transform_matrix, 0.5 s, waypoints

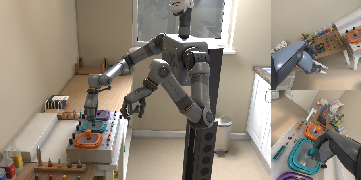R 571 -34 1012, -1 -1 -100, 45 89 -1, 24, tips 16 27 123, 25 67 124, 6 67 124, -13 41 60. L 455 437 1239, 0 -1 -100, -100 -1 0, 36, tips 17 -20 124, 26 -73 124, 6 -73 124, -13 -40 67. Base. Camera 734 1464 1767, -25 -90 -36, -96 26 1
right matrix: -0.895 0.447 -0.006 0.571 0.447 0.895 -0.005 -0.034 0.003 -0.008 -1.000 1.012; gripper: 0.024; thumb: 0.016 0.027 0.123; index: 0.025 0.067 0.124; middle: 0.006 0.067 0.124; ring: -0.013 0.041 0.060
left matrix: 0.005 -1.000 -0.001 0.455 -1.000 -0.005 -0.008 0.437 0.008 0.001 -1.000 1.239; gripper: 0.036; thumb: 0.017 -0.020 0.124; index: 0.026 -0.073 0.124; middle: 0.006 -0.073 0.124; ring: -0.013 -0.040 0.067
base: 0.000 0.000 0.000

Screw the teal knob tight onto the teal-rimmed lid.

right matrix: -0.043 0.999 -0.003 0.570 0.999 0.043 0.004 -0.031 0.004 -0.002 -1.000 1.011; gripper: 0.009; thumb: 0.018 0.032 0.123; index: 0.025 0.064 0.125; middle: 0.006 0.064 0.124
left matrix: 0.006 -1.000 0.000 0.455 -1.000 -0.006 -0.007 0.436 0.007 0.000 -1.000 1.240; gripper: 0.037; thumb: 0.016 -0.021 0.124; middle: 0.006 -0.074 0.124
